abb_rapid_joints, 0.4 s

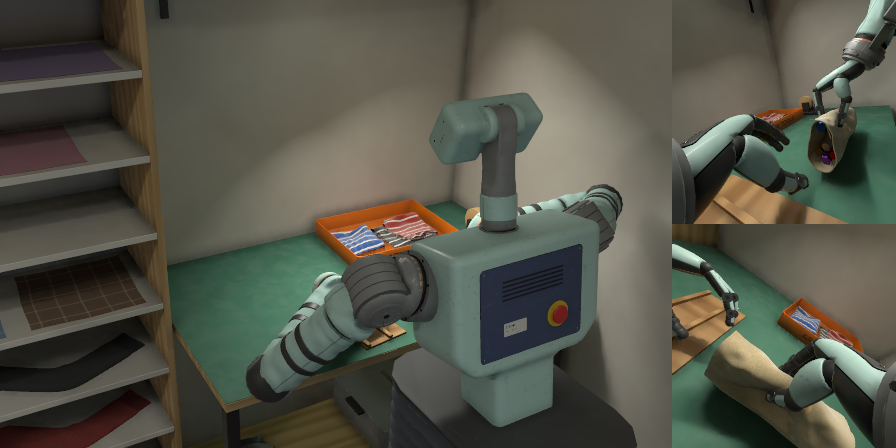R joints 57 71 -65 136 52 -77 115, 433 -158 76, 1 25 -97, 100 1 1, 8, tips 12 23 105, 17 44 106, 2 43 105. L joints 34 34 -42 111 65 -37 34, 443 -31 69, -10 -70 -71, -79 49 -37, 45, tips 13 -11 105, 18 -68 106, 3 -68 105. Torso joints 196. Base. Camera -845 845 1013, 78 -44 -44, -48 -87 2
T_ROB_R: MoveAbsJ [56.7,70.8,-65.4,136.4,51.6,-77.1,115.4], vmax, fine, tool0;
T_ROB_R: g_MoveTo 8.1;
T_ROB_R: Set_thumb [11.8,22.8,104.8];
T_ROB_R: Set_index [16.9,44.3,105.6];
T_ROB_R: Set_middle [2.2,42.6,105.1];
T_ROB_L: MoveAbsJ [34.0,34.2,-41.7,111.0,65.4,-37.4,33.8], vmax, fine, tool0;
T_ROB_L: g_MoveTo 44.9;
T_ROB_L: Set_thumb [13.0,-10.7,105.1];
T_ROB_L: Set_index [17.7,-68.1,105.6];
T_ROB_L: Set_middle [3.5,-68.2,105.4];
Set_torso [196.1];
Set_base [0.0,0.0,0.0];

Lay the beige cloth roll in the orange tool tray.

T_ROB_R: MoveAbsJ [57.0,71.7,-64.6,134.4,51.7,-72.4,113.7], vmax, fine, tool0;
T_ROB_R: g_MoveTo 0.0;
T_ROB_R: Set_thumb [14.8,48.0,96.0];
T_ROB_R: Set_index [16.3,28.4,98.5];
T_ROB_R: Set_middle [3.7,35.1,101.3];
T_ROB_L: MoveAbsJ [34.0,34.3,-41.7,111.1,65.4,-37.5,34.0], vmax, fine, tool0;
T_ROB_L: g_MoveTo 44.7;
T_ROB_L: Set_thumb [12.5,-11.1,105.2];
T_ROB_L: Set_index [17.7,-68.4,105.5];
T_ROB_L: Set_middle [3.5,-68.5,105.3];
Set_base [-0.1,0.0,0.0];
